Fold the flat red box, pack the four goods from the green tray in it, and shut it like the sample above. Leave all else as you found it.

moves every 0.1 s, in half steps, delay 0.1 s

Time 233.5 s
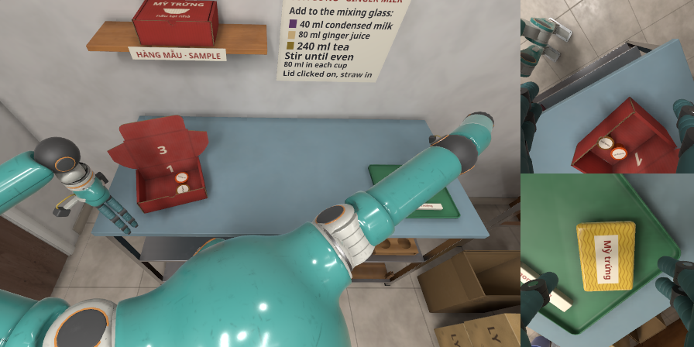C554 R663691388500600500565500576098t500442646i512557647m488557647e609611340 L399658326500600499416500555126t500575646i512426646m488426647e355607267

R499558502
R500546500
R500530500
R500516500
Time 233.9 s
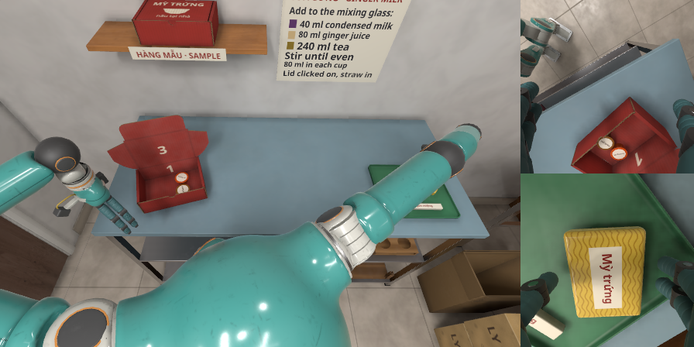C554 R663702388500600500566500575098t500442646i512557647m488557647e609619343 L399658326500600499416501555126t500575646i512426646m488426647e355607267

hold
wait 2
Rt500506500i500496500m500496500
hold
Rt500505500m500496500
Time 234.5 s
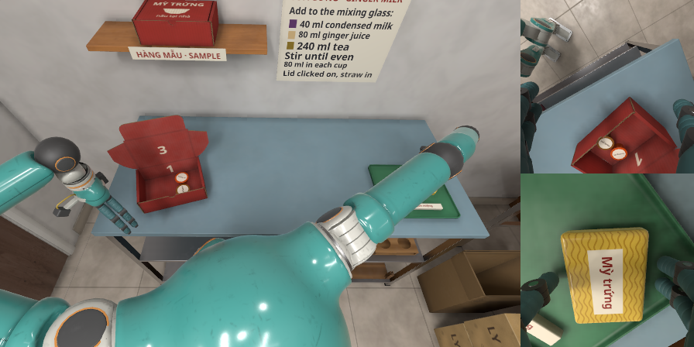C554 R663703388500600500566500575094t500444646i512555647m488555647e609620343 L399658326500600499416500554126t500575646i512426646m488426647e355607267

Ri500496500m500495500
Rt500501500i500496500
Rt500501500i500496500m500495500
Rt500502500i500496500m500495500
Rt500503500i500496500m500495500
Rt500504500i500496500m500495500
Ri500496500m500495500
Rt500503500i500495500m500495500
